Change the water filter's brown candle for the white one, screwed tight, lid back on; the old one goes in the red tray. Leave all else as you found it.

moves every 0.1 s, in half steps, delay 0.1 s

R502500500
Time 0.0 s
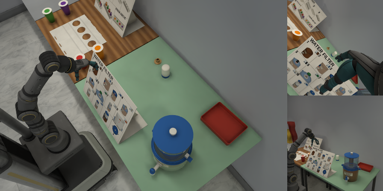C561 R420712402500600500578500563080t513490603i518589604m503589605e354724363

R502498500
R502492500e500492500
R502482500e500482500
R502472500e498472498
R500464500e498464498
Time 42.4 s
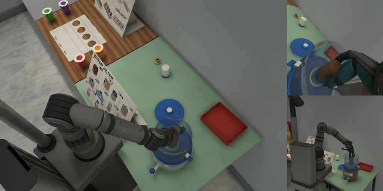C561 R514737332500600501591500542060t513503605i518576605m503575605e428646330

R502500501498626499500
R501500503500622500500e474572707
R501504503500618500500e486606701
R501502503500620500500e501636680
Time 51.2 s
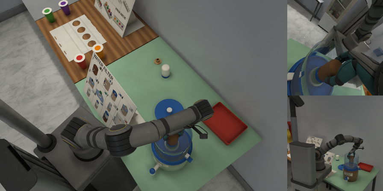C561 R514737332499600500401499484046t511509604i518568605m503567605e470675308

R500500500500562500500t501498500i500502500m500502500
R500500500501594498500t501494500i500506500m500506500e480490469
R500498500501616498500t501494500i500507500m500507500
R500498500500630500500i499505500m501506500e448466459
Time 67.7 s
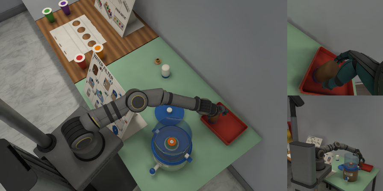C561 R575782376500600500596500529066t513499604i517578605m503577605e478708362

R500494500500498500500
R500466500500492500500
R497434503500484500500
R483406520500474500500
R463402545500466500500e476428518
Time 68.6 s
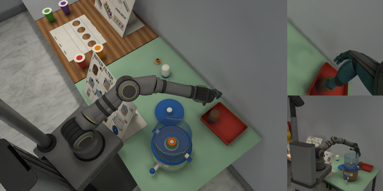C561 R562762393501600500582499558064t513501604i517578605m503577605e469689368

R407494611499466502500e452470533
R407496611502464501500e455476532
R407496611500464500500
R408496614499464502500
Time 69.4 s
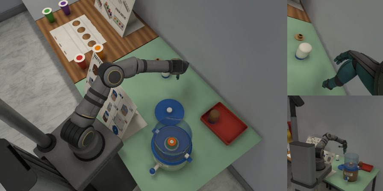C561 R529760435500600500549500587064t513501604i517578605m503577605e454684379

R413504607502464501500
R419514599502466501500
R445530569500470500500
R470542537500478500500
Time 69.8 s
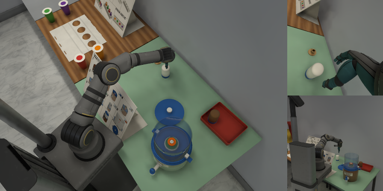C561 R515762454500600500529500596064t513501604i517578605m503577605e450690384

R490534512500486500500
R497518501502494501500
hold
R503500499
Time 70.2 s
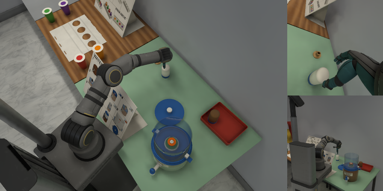C561 R513767455500600500523500597064t513501604i517578605m503577605e452693384

hold
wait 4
R501498498
R501502498
R501522496
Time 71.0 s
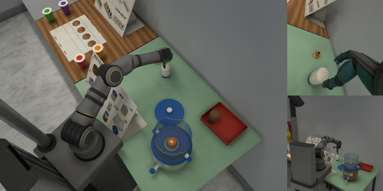C561 R513767455500600500523500597064t513501604i517578605m503577605e452693384

R502546494
R501566496
R501572498
R501566498
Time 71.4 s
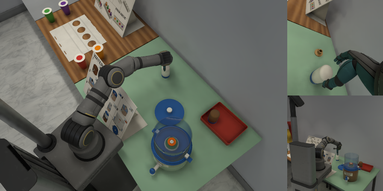C561 R513776455500600500523500597064t513501604i517578605m503577605e454698384

R501552498
R498530499
hold
hold
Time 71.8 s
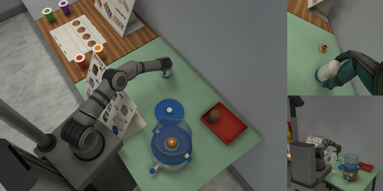C561 R513784455500600500523500597064t513501604i517578605m503577605e456703384

hold
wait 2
R503500499
hold
hold
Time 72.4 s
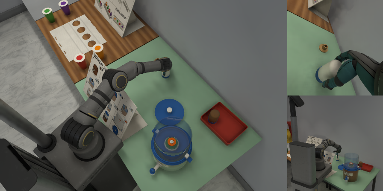C561 R513785455500600500523500597064t513501604i517578605m503577605e456703384

hold
R501498498t500504500i500497500m500497500
Rt500506500i500495500m500495500
Rt500506500m500495500
Rt500506500i500495500m500495500
Rt500506500i500495500m500495500
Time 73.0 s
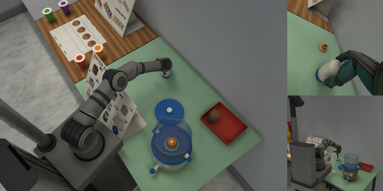C561 R513785455500600500523500597053t513506604i517573605m503572605e456703384

Rt500505500i500495500m500495500
Rt500505500i500495500m500495500
Rt500500501i500495500m500495500
Rt500501500i500499500m500499500
R501500498t500508500i500496500m500498500
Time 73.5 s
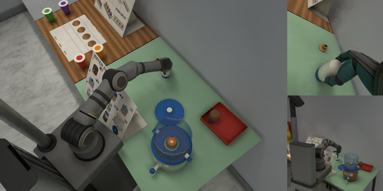C561 R513784455500600500523500597046t513509605i517568605m503567605e456703384

Rt501517498i500492499m500497499
Rt501521497i500488499m500494499
Ri500488498
Rt501520496i500486498m500492498
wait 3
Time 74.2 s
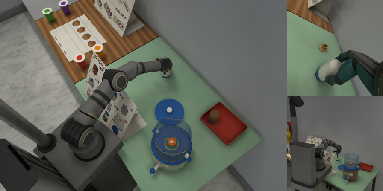C561 R513785455500600500523500597043t513512604i518568605m503567605e456703384

hold
R501466498
R500432492e483452501
R502396473500496500500e477420493
R501384450500492500500
R502380425500490500500
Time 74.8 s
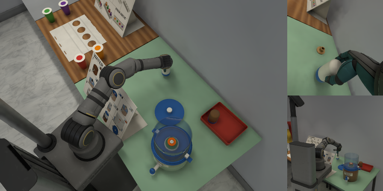C561 R514772452500600500522499598043t513512605i518568605m503567605e453690383

R503384409499488502500
R503388403499486502500
R504388401497486501500
R502390400497486501500e477426445
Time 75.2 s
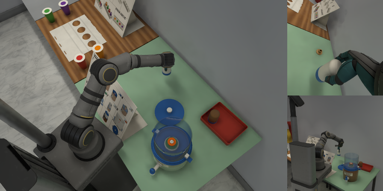C561 R514751436500600501515499599042t513512604i519568605m503567605e449672373

R502390400497486501500e477434445
R502390400499486502500e478442443
R504390401500486500500
R504390399499486502500
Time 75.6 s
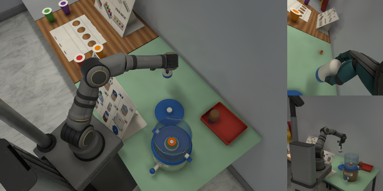C561 R514731418500600501506499600042t513512604i519568605m503567605e445660363

R505394397497486501500
R505402390497484501500
R503416382497480501500
R505434370499476502500
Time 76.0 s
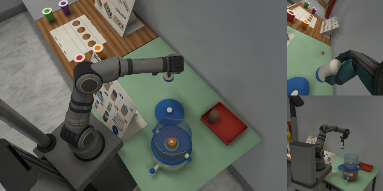C561 R514713399500600501497499600042t513512604i519568605m503567605e443654352

R505452361499474502500
R504472357500472500500
R505488355498470499500
R506496353497470501500
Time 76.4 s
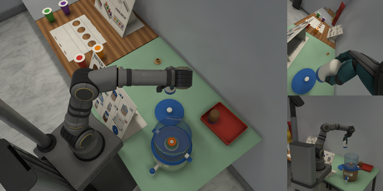C561 R514705374501600501481499598042t513512604i519567605m503567605e444652345

R506500353497470501500t502520496i498486498m501492499e540516485
R504506353497468501500e548520486
R503516361499466502500
R504548386499462502500
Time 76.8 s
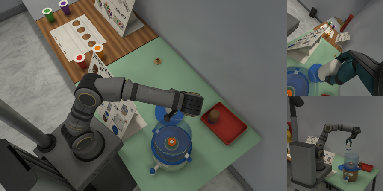C561 R514705347500600501462500592042t513512605i518567605m503567605e452655342

R504580420499462502500e549528484
R502590459498466499500
R501574484498476499500
R499544496498486499500
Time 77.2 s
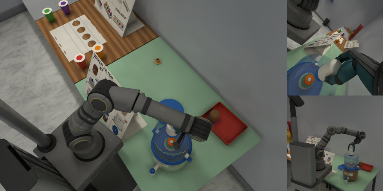C561 R514719334500600501443499582042t514512605i518567605m503567606e460660340

hold
hold
hold
hold
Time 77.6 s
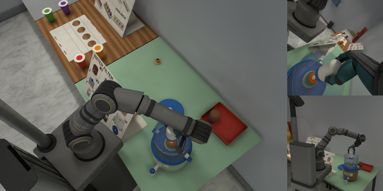C561 R514723333500600500439500579042t514512605i518567605m503567606e460660340

hold
R501500503
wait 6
R501526496
R501552490t500520496i499487498m502493498
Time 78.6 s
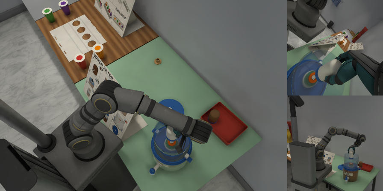C561 R514724334500600500439500579042t514512605i518567605m503567606e461661340

R501564490
R502554494
R500542500
R500532500
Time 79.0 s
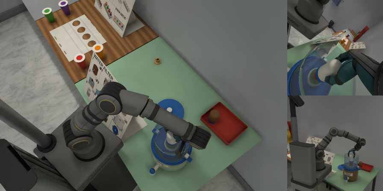C561 R514735332500600500439500579043t513512604i518567605m504567605e464663340

R500518500
hold
hold
R502502501500528500500
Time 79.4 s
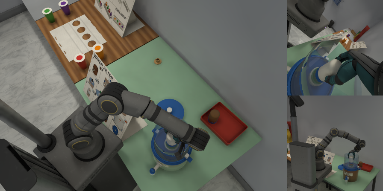C561 R514737332500600500439500580043t513512604i518567605m504567605e464664340

R502502501500558500500
R500502500500594500500e459466496
R500502500500614500500
R500502500500628500500
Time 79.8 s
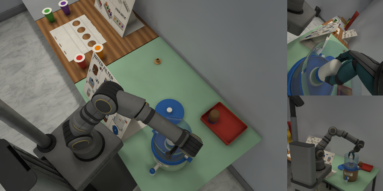C561 R514737332500600500484500599043t513512604i518567605m504567605e458658339

R502502501500632500500
R500500500500634500500
R500502500500630500500
R500502500500618500500
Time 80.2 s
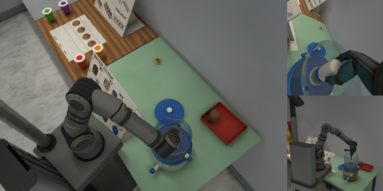C561 R514737332500600500563500578043t513512604i518567605m505567605e439648335

R498504499500604500500
R498504499500592500500
R500502500500574500500
R500502500500560500500t503518497i499485498m500491499
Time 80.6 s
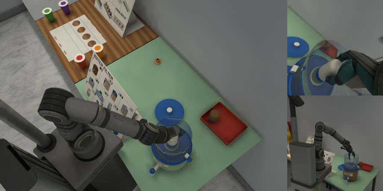C561 R514737332500600500596500528043t512513604i518568605m505568605e425646325

R500502500498552499500
R500502500498550499500
R500502500500550500500
R500502500499552502500
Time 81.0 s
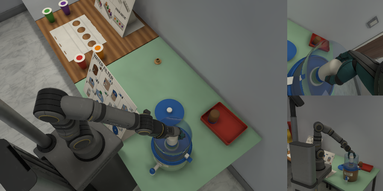C561 R514737332501600501600499496043t513512604i518568605m504568605e423646327

R500502500499558502500
R502502501497562501500
R503502499497566501500
R503502499497582501500
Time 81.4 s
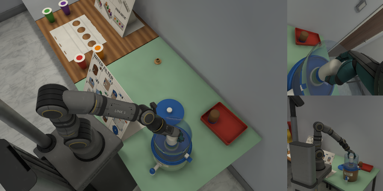C561 R514737332500600501592500460043t513512604i518568605m504567605e425646330

R502502501497606501500
R502502501497624501500
R502502501497632501500
R500502500497632501500
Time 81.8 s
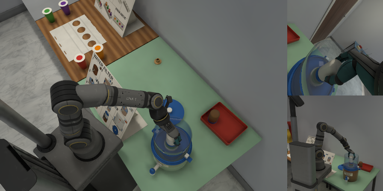C561 R514737332501600501543500409043t514512604i518567605m504567605e437648334

R500502500497632501500t501520496i499487498
R502502501499632502500
R502502501499634502500
R502502501499632502500e583552503
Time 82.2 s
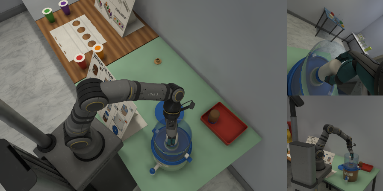C561 R514737332501600500461500408043t513512604i518567605m504567605e454655339

R501502503499632502500
R502502501501618503500
R502502501501598503500
R500502500501582503500
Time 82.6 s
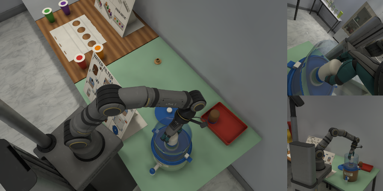C561 R514737332500600499409500459043t513512604i518567605m504567605e464663337

R500504500501578503500e517524526
R500504500501578503500e513532565
R501502503500570500500e512538583
R503500503500544500500
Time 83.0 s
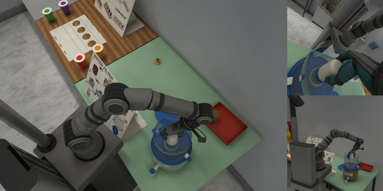C561 R514737332499600500400499506043t513511604i518567605m504566605e467668345

hold
R502502501
R502502501500500500500
hold
hold
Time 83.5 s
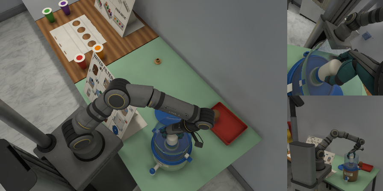C561 R514737332500600499401500515043t513511604i518567605m504567605e467669348

R502502501502496501500t501514498i499492499m500495499
R502502501502494501500t500503500i500498500m500499500
Rt500499500i500501500m500501500
R502502501499488502500t500498500i500501500m500501500
R500502500499466502500t500498500i500502500m500502500
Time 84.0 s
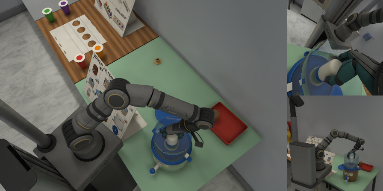C561 R514737332500600500401500513046t514510604i518569605m504568606e467669348

R499502502500440500500t500497500i500502500m500502500
R500500500500410500500t500493500i500506500m500507500
R499498502500386500500t499494500i500506500m500507500
R500498500500372500500i500504500m500505500
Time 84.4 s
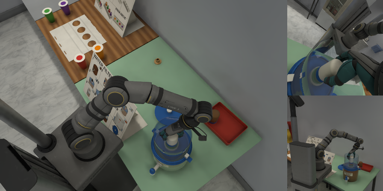C561 R514738332500600500404500472054t514506604i518573605m504572606e463667352

R500498500498370499500
R500498500498370499500
R499498502497368501500
R499498502497368501500
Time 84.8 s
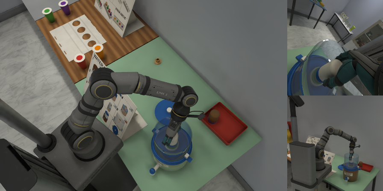C561 R514738332500600500455500411060t513503604i518575605m504576606e450657352

R500498500498368499500
R502498501500370500500
R500500500500370500500
R500500500500370500500
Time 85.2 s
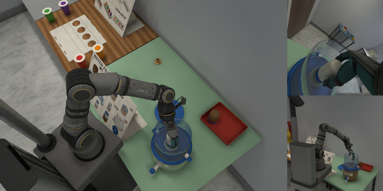C561 R514737332500600500537500407060t513503604i518575605m504576606e435648340

R499500502500370500500
R500500500500378500500
R500498500502388501500e461498431
R501496498501396498500e476506421
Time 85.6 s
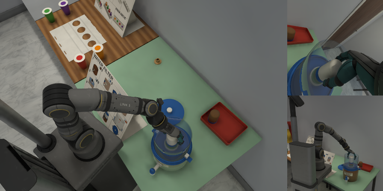C561 R514738332500600499593500462060t513503604i518575605m504576606e425646326

R503494499501402498500
R503498497501404498500
R503502497499396502500e522578314
R501506498499386502500
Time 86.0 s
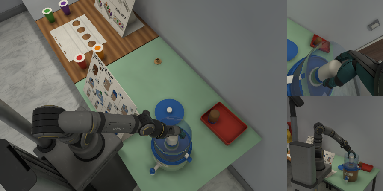C561 R514736332501600500597499524060t513503604i518575605m504576606e424653300

R500506500499376502500e554650326
R500504500500372500500
R502502501500368500500
R502500501500368500500
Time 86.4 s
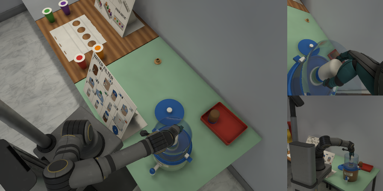C561 R514737332500600500552500585060t513503604i518575605m504576606e435680274

R502500501499368502500e609566513
R502500501499370502500e608524544
R501496503500370500500e604504564
R502496501500370500500e595490578
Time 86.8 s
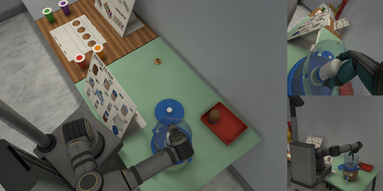C561 R514738332500600501472499596060t513503604i518575605m504576606e455688279

R502494501498370499500e584480587
R502494501498370499500e570474591
R501494503499370497500e554470588
R501494503499370497500
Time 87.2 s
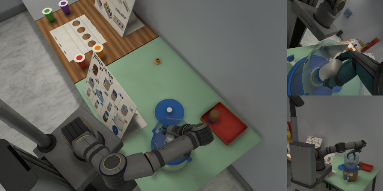C561 R514738332499600501410499544060t513503604i518575605m504576606e469685294

R502492501499382497500e526480558
R502494501496402499500e512478543
R502494501496434499500
hold
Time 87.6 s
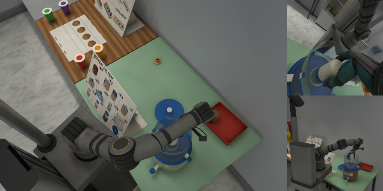C561 R514738332499600500403499475060t513503604i518575605m504576606e472682302

hold
hold
Rt500502500i500499500m500499500
Rt500506500i500495500m500495500
hold
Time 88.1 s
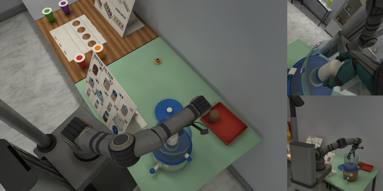C561 R514737332500600500406499467059t513504604i518575605m504575606e472682303

Rt500506500i500495500m500495500
Rt500505500i500495500m500495500
Rt500505500i500495500m500495500
Rt499500500i500495500m500495500
